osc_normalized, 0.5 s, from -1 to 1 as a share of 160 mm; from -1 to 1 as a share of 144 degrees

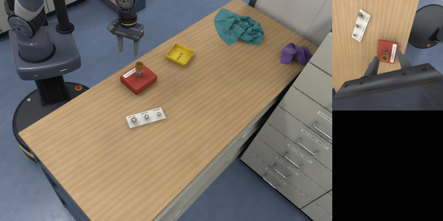R 363 342 1056, 15 -4 -99, -68 -73 -8, 52. Camera 1183 64 1883, -50 30 -81, 39 92 10

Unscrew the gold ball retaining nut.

[-0.007, 0.239, -0.158, 0.023, 0.044, -0.129, 0.05]
